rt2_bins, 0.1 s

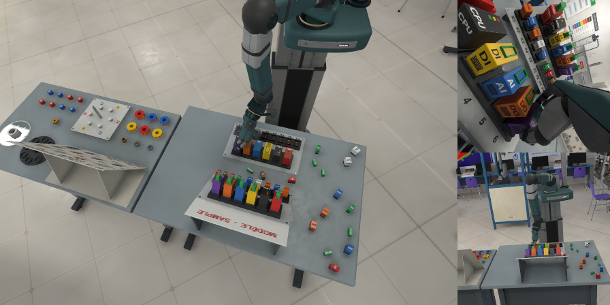R 390 -257 63, -5 -41 -91, 99 -15 1, 31, tips 12 15 124, 14 77 125, 7 45 63. Base. Camera 1026 -186 1044, -51 -10 -86, -11 99 -5

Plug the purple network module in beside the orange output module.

0 128 127 133 128 128 128 212 128 128 128 128 128 128 128 128 128 128 128 128
